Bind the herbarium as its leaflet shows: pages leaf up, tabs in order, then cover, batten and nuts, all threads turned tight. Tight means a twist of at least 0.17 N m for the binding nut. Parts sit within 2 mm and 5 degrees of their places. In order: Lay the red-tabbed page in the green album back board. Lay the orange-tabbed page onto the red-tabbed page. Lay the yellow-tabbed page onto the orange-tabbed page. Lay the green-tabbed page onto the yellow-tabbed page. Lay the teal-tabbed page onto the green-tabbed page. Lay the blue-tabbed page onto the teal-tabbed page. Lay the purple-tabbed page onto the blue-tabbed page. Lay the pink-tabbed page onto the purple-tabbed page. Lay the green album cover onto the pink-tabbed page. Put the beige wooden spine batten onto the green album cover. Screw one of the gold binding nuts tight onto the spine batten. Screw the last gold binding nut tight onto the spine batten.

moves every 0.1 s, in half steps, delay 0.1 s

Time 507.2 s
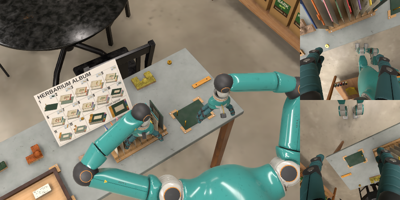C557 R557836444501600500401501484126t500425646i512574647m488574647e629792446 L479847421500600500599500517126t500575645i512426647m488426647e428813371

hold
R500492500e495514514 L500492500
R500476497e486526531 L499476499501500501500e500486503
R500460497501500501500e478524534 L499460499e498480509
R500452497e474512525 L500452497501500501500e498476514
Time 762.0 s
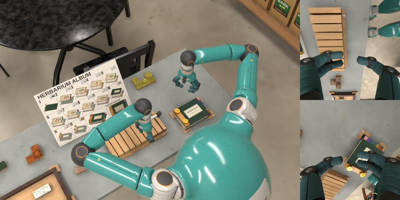C557 R531876512500600500592500460030t500476630i512523631m488523631e602831524 L481869441501600500548499412029t500524630i512477630m488477631e422819393

R531472578
R528476566500500500500
R519482547
R512490531
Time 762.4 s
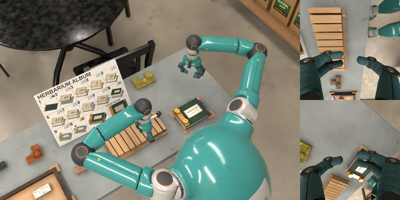C557 R538870529500600499592500460030t500476630i512523631m488523631e610825521 L481870441501600500548499412029t500524630i512477630m488477631e422819393

R505496516
hold
hold
hold
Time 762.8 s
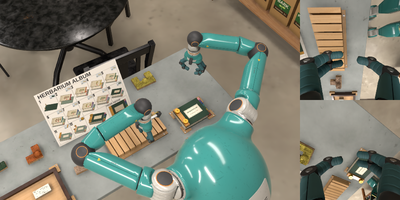C557 R539870532500600500592500460030t500476630i512523631m488523631e611824521 L481870441501600500548499412029t500524630i512477630m488477631e422819393

hold
hold
hold
hold
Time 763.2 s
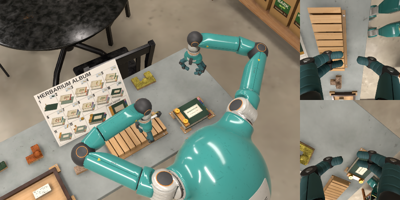C557 R539870532500600500592500460030t500476630i512523631m488523631e611824521 L481870441501600500548499412029t500524630i512477630m488477631e422819393

hold
hold
hold
hold
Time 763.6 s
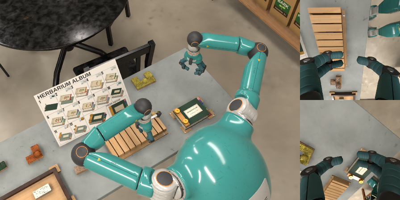C557 R539870532500600500592500460030t500476630i512523631m488523631e611825521 L481870441501600500548499412029t500524630i512477630m488477631e422819393

done
